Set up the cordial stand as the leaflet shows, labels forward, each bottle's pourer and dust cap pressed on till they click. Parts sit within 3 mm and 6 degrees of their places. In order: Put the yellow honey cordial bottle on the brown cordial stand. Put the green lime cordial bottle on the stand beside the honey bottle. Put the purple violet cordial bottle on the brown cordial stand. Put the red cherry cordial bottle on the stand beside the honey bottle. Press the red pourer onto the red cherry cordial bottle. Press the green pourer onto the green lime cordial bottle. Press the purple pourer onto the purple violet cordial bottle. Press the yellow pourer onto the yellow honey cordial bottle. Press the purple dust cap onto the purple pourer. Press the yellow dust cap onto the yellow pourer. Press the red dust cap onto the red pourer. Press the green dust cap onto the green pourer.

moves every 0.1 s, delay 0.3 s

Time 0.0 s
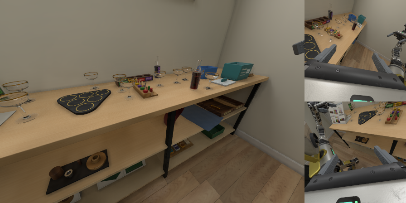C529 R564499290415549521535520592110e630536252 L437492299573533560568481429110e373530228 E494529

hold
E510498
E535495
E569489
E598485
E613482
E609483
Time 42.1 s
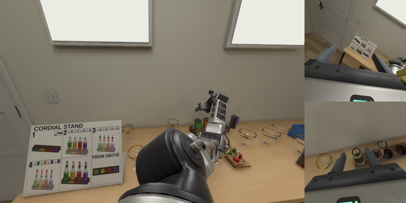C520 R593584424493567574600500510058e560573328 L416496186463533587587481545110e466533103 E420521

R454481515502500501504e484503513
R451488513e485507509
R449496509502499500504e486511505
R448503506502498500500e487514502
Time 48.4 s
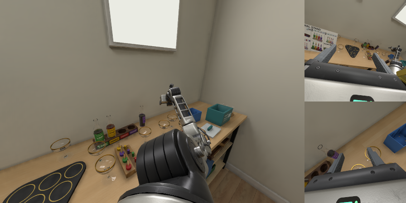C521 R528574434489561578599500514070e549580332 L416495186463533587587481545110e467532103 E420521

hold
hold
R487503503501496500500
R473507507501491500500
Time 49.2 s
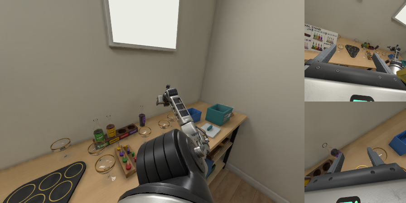C520 R520575436482560578597500522070e548579334 L416496186463533587587481545110e466533103 E420521

R454512510503486501500e492490512
R461510508502489501500e488494511
R469507507501491501500
R478505505501493501500
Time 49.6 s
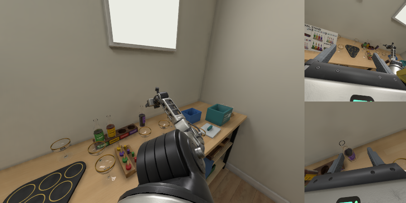C520 R497581441463557574590500545070e544577338 L416496186463533587587481545110e466533103 E420521

R489502502501496501500
R496501500
hold
hold
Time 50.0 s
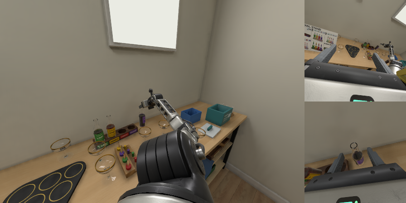C520 R485584444454555570584500555070e540574342 L416496186463533587587481545110e466533103 E420521

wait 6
R499501500
hold
R500500501
hold
R499500501500500500493
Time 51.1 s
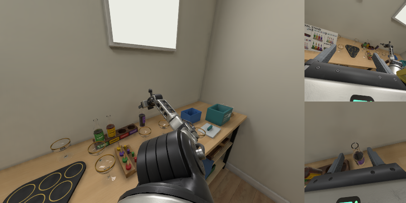C520 R485584444453554570583500555070e539574343 L416496186463533587587481545110e466533103 E420521

R495505507
R490511514500500500495e494487510
R487515518e490484512
R488515519e487483513
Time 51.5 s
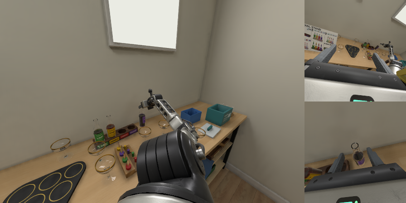C520 R485584444453554570583500555063e539574343 L416496186463533587587481545110e466533103 E420521

R490512516e488483512
R492509512e491485509
R496505507
hold
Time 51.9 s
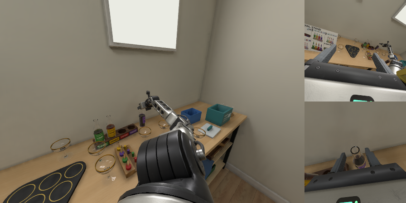C520 R480590451453555570583500555058e535568348 L416496186463533587587481545110e467533103 E420521

hold
R500500500500500500460
R500500500500500500460
R500500500500500500462
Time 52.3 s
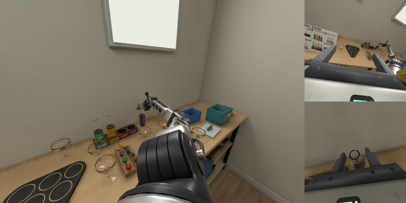C520 R478592455453555570583500555058e532564350 L416496186463533587587481545110e466533103 E420521

hold
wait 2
R499488499500501500500
R498475497500504500500
R493464492501509500500
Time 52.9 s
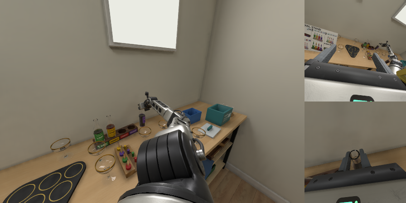C520 R478592455453555570583500556027e532564350 L416495186463533587587481545110e466533103 E420521

R490463485501515500500e506495499
R486465480501519501500e501497500
R484469477501520502500
R481478475501520501500e494485506
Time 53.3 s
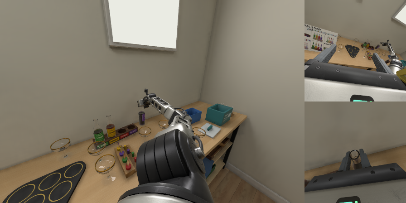C521 R477585453459556572587500550027e534561350 L416495186463533587587481545110e466533103 E420521

R480488474501520501500e491475509
R480497475501520500500e485471510
R481503476500519500500e478468511
R482505477500518500500e473470510
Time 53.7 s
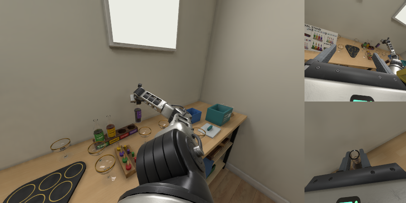C520 R471573443481555581597500523027e533557351 L416496186463533587587481545110e466533103 E420521

R483506478501517500500
R488504483501514500500
R492502487500509501500
R496500493500505501500
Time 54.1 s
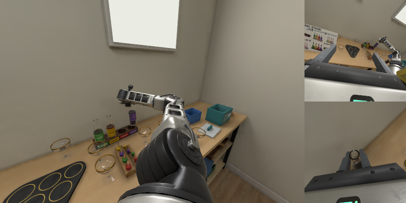C521 R462574433505555583600500495027e525544356 L416496186463533587587481545110e466533103 E420521

hold
hold
hold
hold
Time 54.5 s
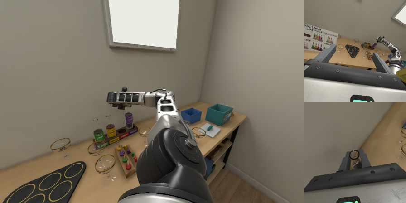C520 R458575428517555582598501480027e516539357 L416495186463533587587481545110e466533103 E420521

hold
R500499499
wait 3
R502500509
R504502517
R503506515
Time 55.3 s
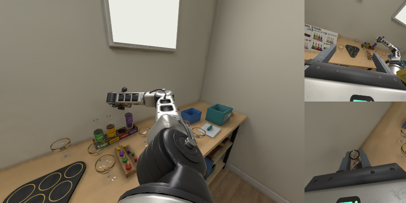C520 R458576428517555582598501479027e516539357 L416495186463533587587481545110e466533103 E420521

R502508508500499499500
R500510503
R500512500500500500500
R500517499
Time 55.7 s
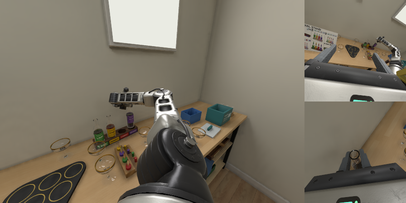C521 R460578433517555582598500479027e515539357 L416495186463533587587481545110e466533103 E420521

R501521499
R500519499
R500512499
R499505499
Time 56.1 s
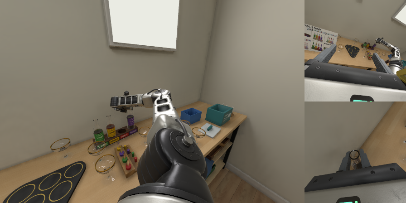C520 R460585434517555582598500480027e513539357 L416495186463533587587481545110e466533103 E420521

hold
R500499499
hold
hold
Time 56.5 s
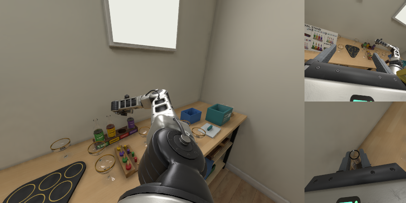C520 R460590434517555582598500480027e512539357 L416495186463533587587481545110e466533103 E420521

R500500500500500500531
hold
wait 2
R500497495
R498491488
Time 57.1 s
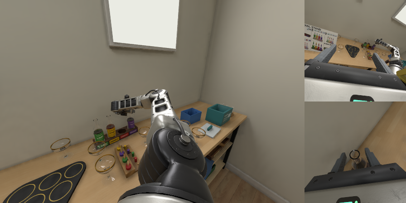C520 R459590434517554582598500480058e511539357 L416496186463533587587481545110e466533103 E420521

R498484479500498500503
R501480470499496500500
R505484466499493500514
R507494466500490500500
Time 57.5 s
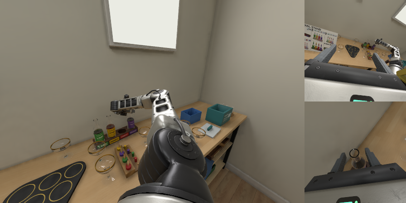C520 R459588432517554582598500480058e513539357 L416496186463533587587481545110e466533103 E420521

R506502471500490500500
R504505478499493500500
R503504487499496500500
R502502495500498500500
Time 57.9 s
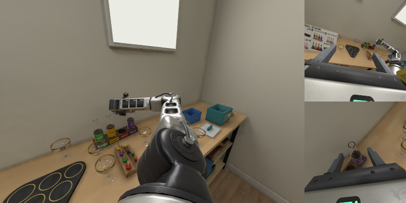C520 R460582420510555583599500488072e526544356 L416496186463533587587481545110e466533103 E420521

hold
hold
B500500497
B500500487
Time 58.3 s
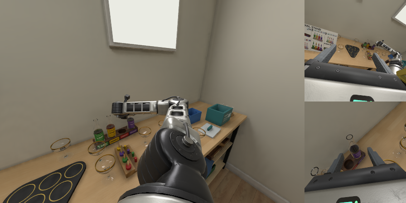C520 R462583412502555583600500498072e532547354 L416496186463533587587481545110e466533103 E420521

B500500472
L500500501 B500500457
R501501501 B500500445
R502500501 L500500501 B500500436
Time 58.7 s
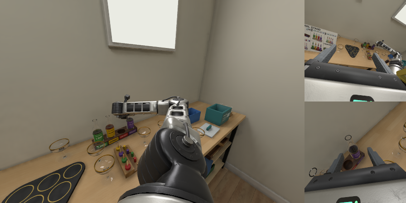C520 R462583412502555583600500498072e532547354 L416496186463533587587481545110e466533103 E420521

L500500501 B500500431
B500500428
B500500428
B500500432
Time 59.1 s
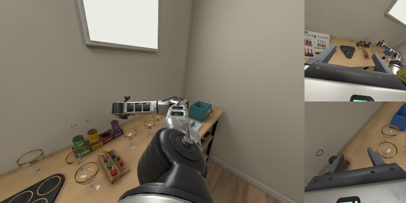C520 R462584412502556583600500498072e532547354 L416496186463533587587481545110e466533103 E420521

B500500439
B500500449
B500500461
R499500499 L500500499 B500500475
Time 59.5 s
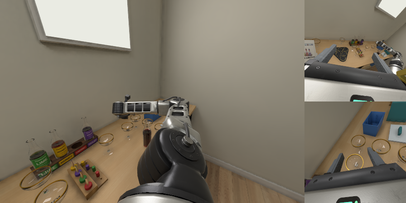C520 R462584412502556583600500498072e532547354 L416496186463533587587481545110e466533103 E420521

hold
R498500499 L500500498
hold
hold
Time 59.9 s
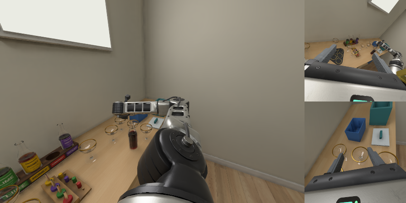C520 R462584412502556583600500498072e533547353 L416496186463533587587481545110e465532103 E420521

hold
E503500
E519505
E548515
E581525
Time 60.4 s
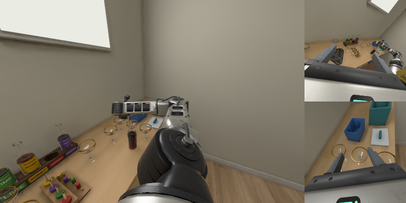C520 R462584412502556583600500498072e532547354 L416496186463533587587481545110e466533103 E420521

E606533
E614534
E602531
E572522
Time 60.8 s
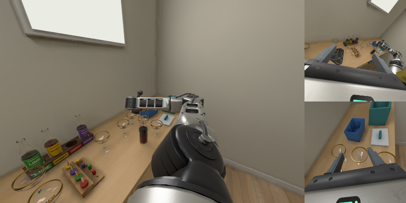C523 R492583416515556582598500482072e552546348 L410494201477533592593481530110e447532111 E430523

hold
hold
hold
hold
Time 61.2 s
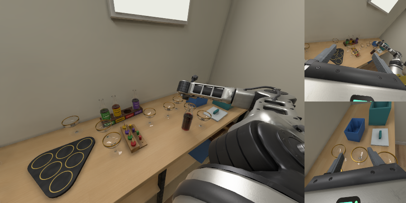C531 R574580403549556567581500441072e598543315 L407492243519533592597481487110e402529147 E455531

hold
hold
R500500500500499500500
R500499499500495500500
R500498499500491500500
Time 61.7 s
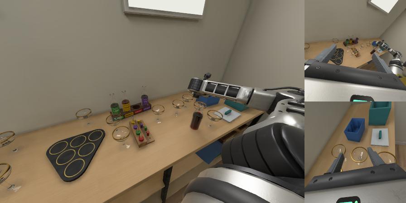C532 R584579398553556564577500437072e603543310 L408491249524533591596481481110e397528153 E458532

R500497498500487500500
R499497498500483500500
R499496497500481500500
R499496497500481500500
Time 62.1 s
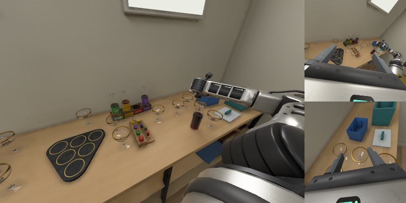C532 R584579398546556569583500444072e605544307 L408491249524533591596481481110e397528153 E458532

R498497497500481500500e509511474
R498497497500481500500
R498497496500481501500
R499498495499481500500
